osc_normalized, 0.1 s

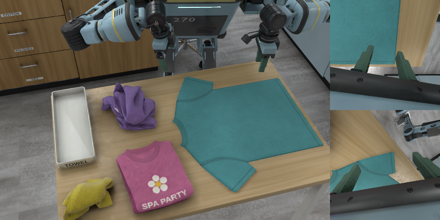R 346 -130 925, -11 22 -97, -95 25 17, 110. L 403 220 927, 0 0 -100, -100 1 0, 48. Base. Camera 1426 -183 1828, -66 3 -75, 3 100 1

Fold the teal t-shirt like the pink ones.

[-0.008, 0.032, 0.000, -0.050, -0.047, 0.083, -1.00, 0.000, 0.000, 0.000, 0.000, 0.000, 0.000, 0.13, 0.000, 0.000, 0.000]
